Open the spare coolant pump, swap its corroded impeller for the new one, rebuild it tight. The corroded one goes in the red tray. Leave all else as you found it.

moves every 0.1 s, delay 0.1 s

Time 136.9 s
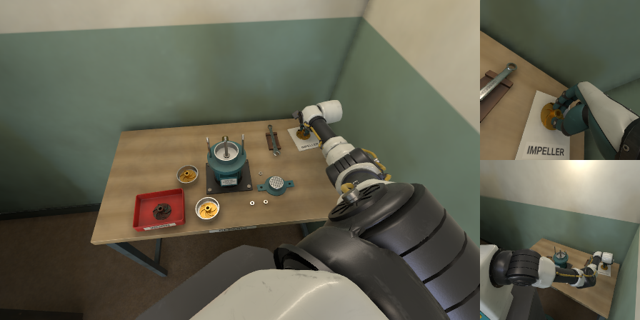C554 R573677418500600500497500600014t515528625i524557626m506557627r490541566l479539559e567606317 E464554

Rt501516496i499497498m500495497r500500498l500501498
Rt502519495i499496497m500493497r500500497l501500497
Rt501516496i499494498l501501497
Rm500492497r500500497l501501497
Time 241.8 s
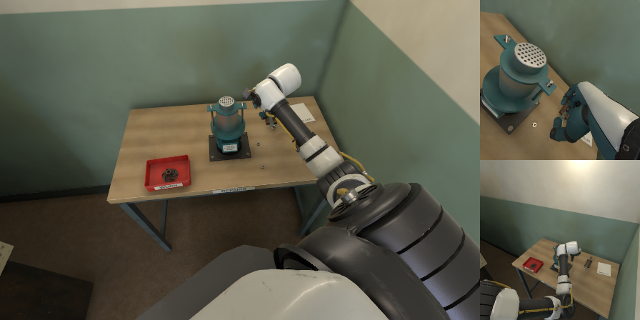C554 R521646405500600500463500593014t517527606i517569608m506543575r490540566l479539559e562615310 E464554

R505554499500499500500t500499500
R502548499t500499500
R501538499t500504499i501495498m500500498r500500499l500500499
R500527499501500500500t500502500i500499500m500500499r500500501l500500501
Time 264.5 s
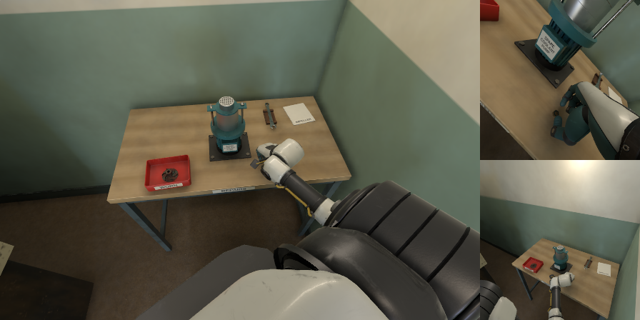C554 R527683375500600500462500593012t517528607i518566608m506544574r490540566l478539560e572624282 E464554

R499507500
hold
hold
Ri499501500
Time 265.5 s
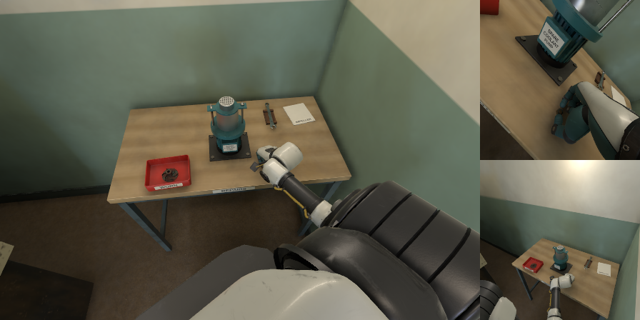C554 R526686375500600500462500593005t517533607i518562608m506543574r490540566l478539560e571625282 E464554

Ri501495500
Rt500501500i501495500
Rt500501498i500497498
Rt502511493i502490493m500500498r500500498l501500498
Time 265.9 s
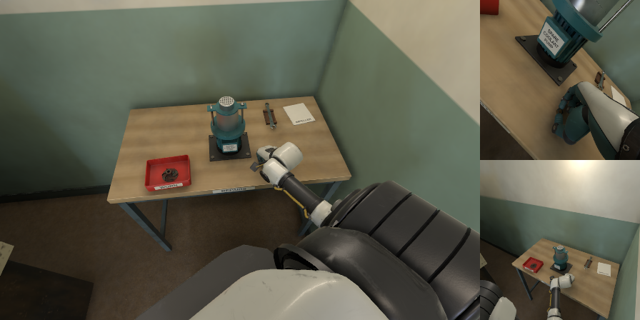C554 R526686375500600500462500593003t517533607i519558608m506544574r490540566l478539560e571625282 E464554

Rt503520488i504483488m500500497r500500497
Rt503522487i504481487m500500497l501500497
Rt502522486i504479486m500500497r500500497
Rt503523485i505479486m500500497r500500497l501500498
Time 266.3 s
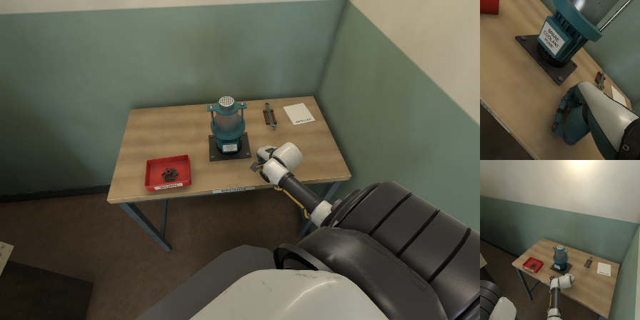C554 R526686375500600500462500593002t518534606i519558607m506544571r490540562l479539557e571625282 E464554

R499497499t502523485m500500497l500500498
R499493499m500500497r500500497l500500498
R499487500
R499481500t502523484i505479484m500500497r500501497l500501498
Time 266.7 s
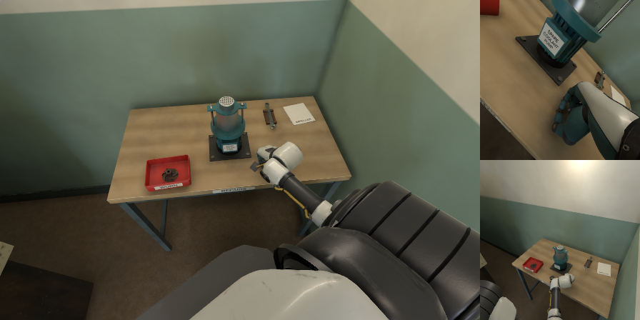C554 R527684375500600500462500593001t518534607i518558608m506544567r490540559l479539554e572624282 E464554

R498473500
R497462500m500500497l500501498
R494451500
R492444499m500501498r500501499l500501499
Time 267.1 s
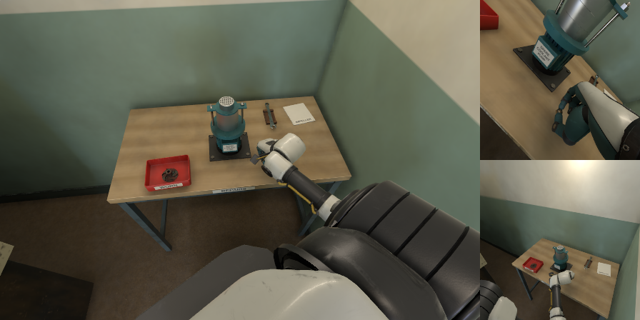C554 R526671375500600500463500593001t518534607i518558608m506544564r490541557l478541552e578620285 E464554

R487441500
R483441500
R477443501r500501499l500501499
R472445502
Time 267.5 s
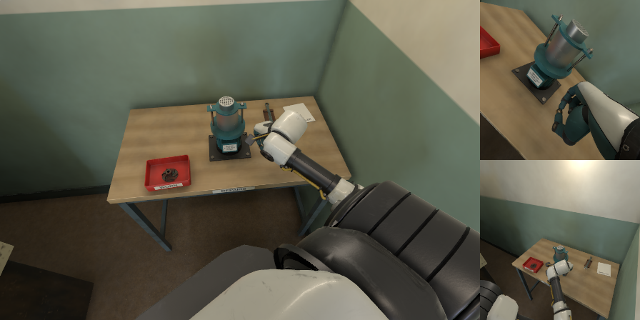C554 R520649375500600500462500593002t518534607i518558608m506545563r490542556l478542551e581615293 E464554

R467448505
R462452508
R458458513
R454464519
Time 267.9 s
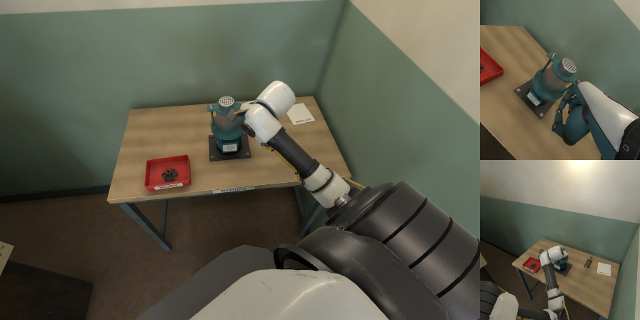C554 R506630378499600500462500593002t518534607i518558608m506545563r490542556l478542551e559622301 E464554

R452472525
R452478530
R456484533
R462489535
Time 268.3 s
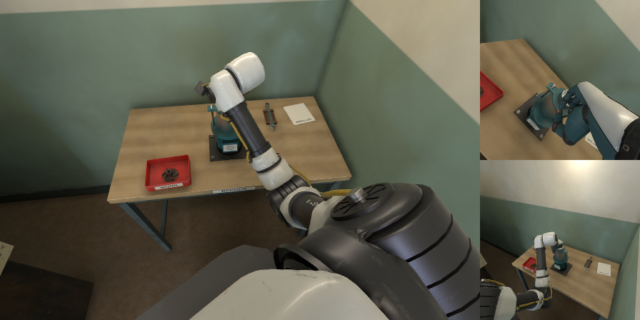C554 R489622389500600499462501593002t518534607i518558608m506545563r490542556l478542551e528619310 E464554

R471496532
R481501524
R489507515
R495512507
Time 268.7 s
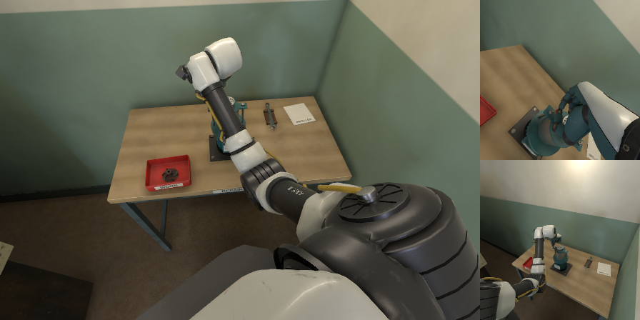C554 R480622400500600499462501593002t518534607i518558608m506545563r490542556l478542551e518613315 E464554

R499512501
hold
hold
hold
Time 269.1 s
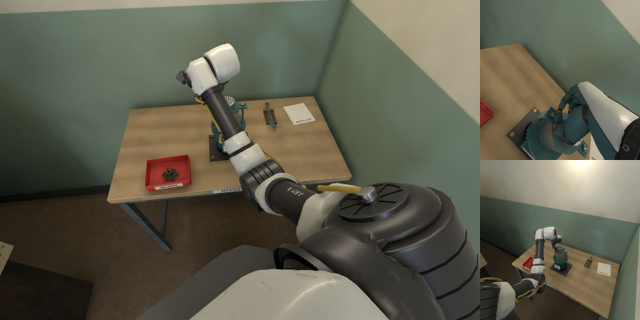C554 R479625400500600500462500593002t518534607i518558608m506545563r490542556l478542551e518614314 E464554

R499499499
hold
hold
hold
hold
R500498498
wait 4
R500497498
hold
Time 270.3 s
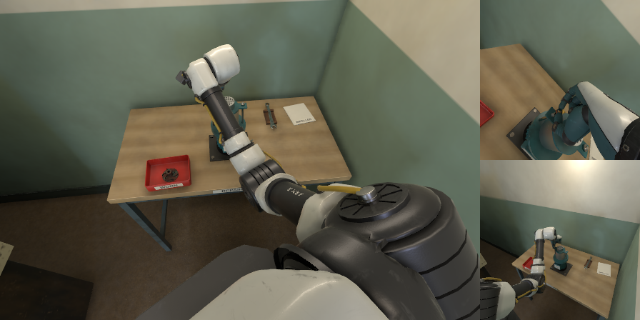C554 R479626400500600500462500593002t518534607i518558608m506545563r490542556l478542551e518614314 E464554

hold
hold
R500501498
R500503498
R500504498
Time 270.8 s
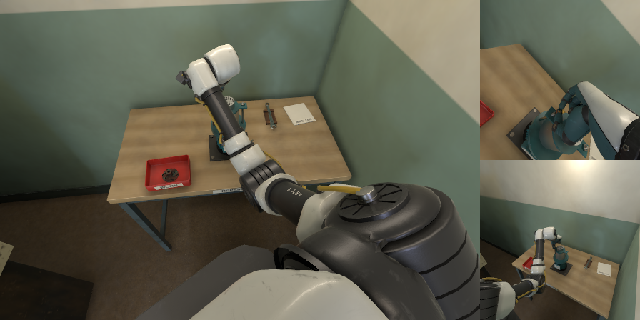C554 R479626400500600500462500593002t518534607i518558608m506545563r490542556l478542551e518614313 E464554

R500503498
R500503498
R500503498
hold
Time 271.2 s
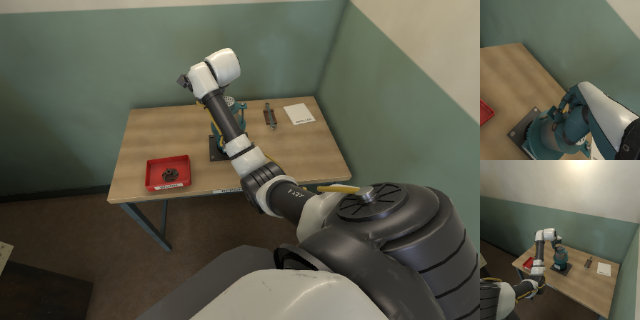C554 R480628400500600500462500593002t518534607i518558608m506545563r490542556l478542551e519615313 E464554

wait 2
R500499499t501518489i504483488r500501500
R500500499t500507497i501493497r500501500
R500501499t500499500i500501500r500499500
R500501498501501498500t500497500i500503500r500499500
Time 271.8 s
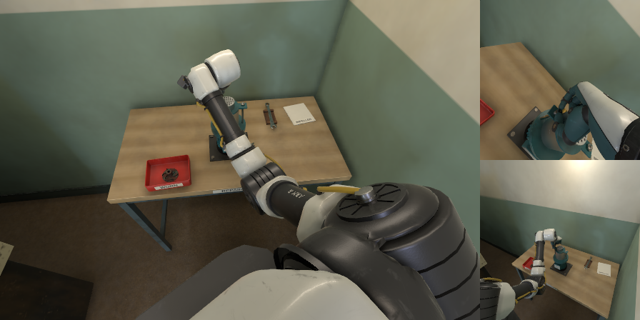C554 R480629400500600500462500593002t518534607i518558608m506545563r490543556l478542551e519615313 E464554

R499501498503503493500t500495501i499505500
R499500498505505487500t500496500
R499499501506506482500t500499500i500503500m500499503r500499502l501498502
R499499502506506482500m500499506r500499506l500499503
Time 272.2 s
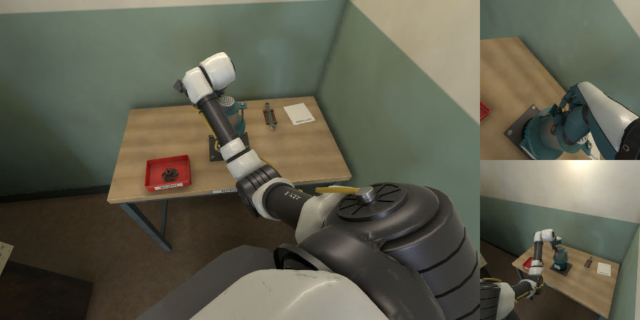C554 R480630400511599504467500594009t518530607i518562608m506545563r490542556l478542551e512615310 E464554

R492498501504504488500r500499506l501498506
R486499498m500500506r500499503l500499504
R489498490t500501499m500500505r500500502l500500503
R500498485r500500502l500500502
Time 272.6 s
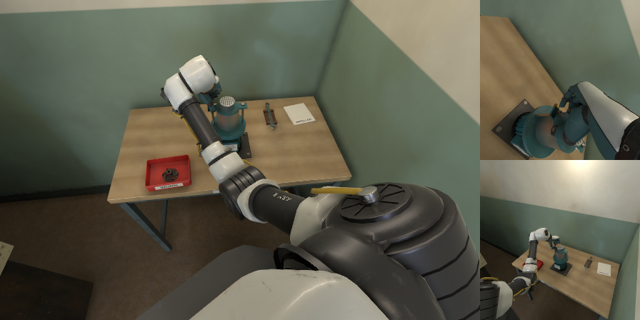C554 R477630401525597507471500596009t518530607i518563608m506543570r490540562l478540556e505613308 E464554

R516498489
R525498500m500500501r500500502l501499502
R521499512m500500501r500500502
R507499516i500496498
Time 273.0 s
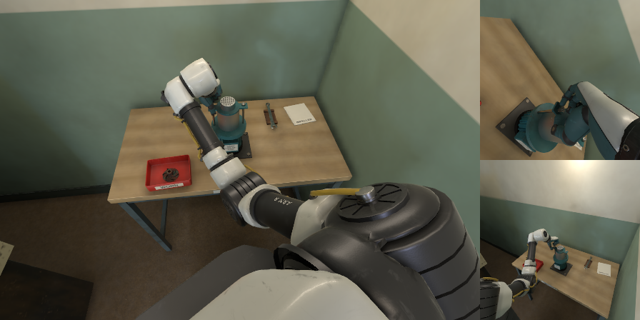C554 R483630399525597508471500596009t518531606i518566609m506543573r490540564l479539558e511616308 E464554

R485498508i500498499m500500501
R473497497
R479498484
R493498481501500500500
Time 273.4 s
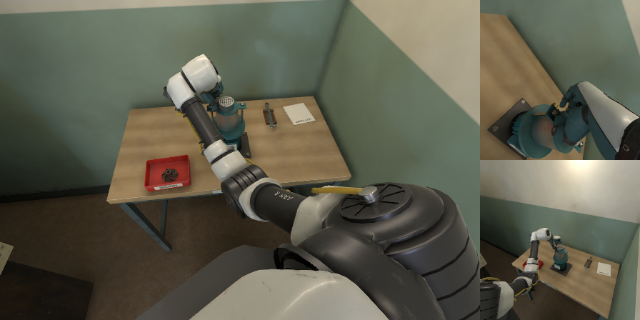C554 R478630401525597507471501596009t516529607i518563607m506543574r490540565l479539559e505613308 E464554

R514499489r500500501
R525499501l500500501
R522498513
R509499516
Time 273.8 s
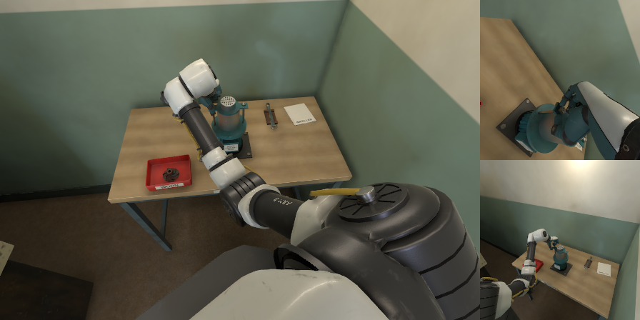C554 R483630399525596508471500596008t518531606i518565608m506543574r490540566l479539560e512616308 E464554

R487497508
R474498496
R478498484
R491498481
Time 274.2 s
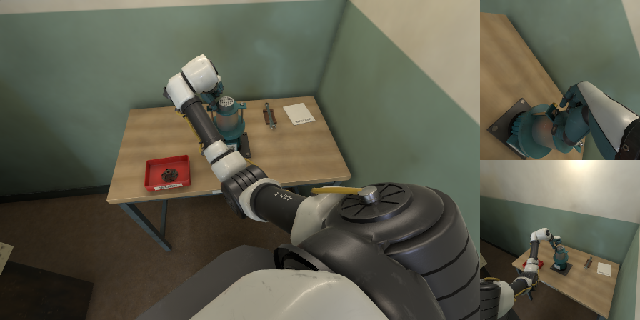C554 R478630401525596507471500596009t515529607i518563608m506543574r490540566l479539560e504613308 E464554

R513499489
R526499501
R522499512
R510499516
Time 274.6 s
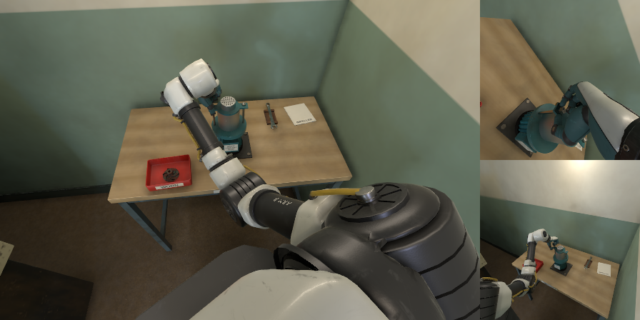C554 R483630399525596508471500596008t518531606i518565608m506543574r490540566l479539560e512616308 E464554

R487498508
R474497496
R478498484
R492497481
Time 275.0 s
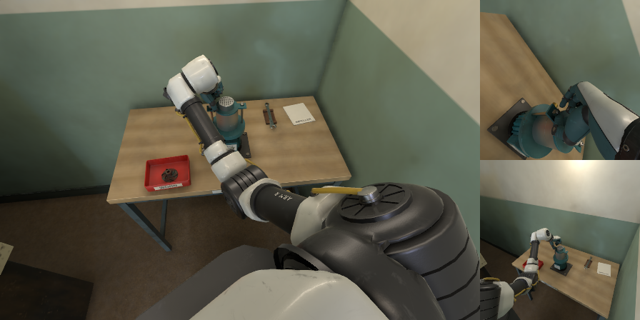C554 R478630401525596507471500596009t516529607i518563608m506543574r490540566l479539560e504613308 E464554

R514499490
R526499501
R522499513
R508499515
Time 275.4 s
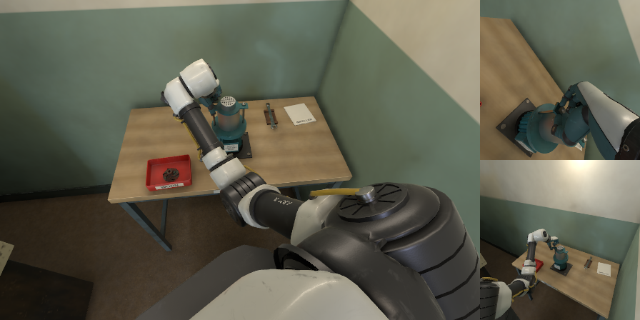C554 R483630399525596508471500596008t518531606i518565608m506543574r490540566l479539560e512616308 E464554

R486497508
R474497496
R479498485
R492499481
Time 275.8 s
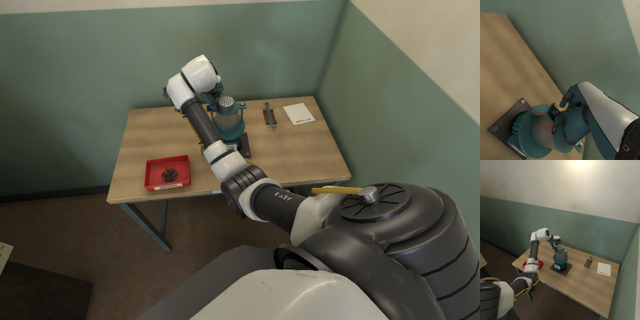C554 R478630401525596507471500596009t515530607i518563608m506543574r490540566l479539560e505613308 E464554

R513500489
R526499501
R522498513
R510498516
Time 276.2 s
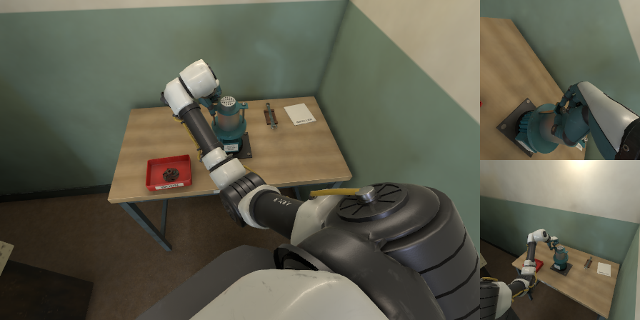C554 R483630399525596508471500596008t518531606i518565608m506543574r490540566l479539560e512616308 E464554

R486497508
R474497496
R478498484
R492498481
